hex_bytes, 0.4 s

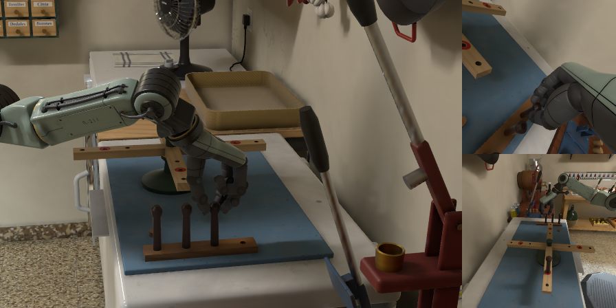R -16 569 1255, 0 100 0, 87 0 50, 16, tips 20 37 149, 31 69 150, 8 73 150, -13 48 80. Base. Camera 681, 1 35 94, 100 -3 0

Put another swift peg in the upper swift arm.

7FF801799800800800FFF80A87A7EA7F37F97F48017A47EA8007FA7D0800800800
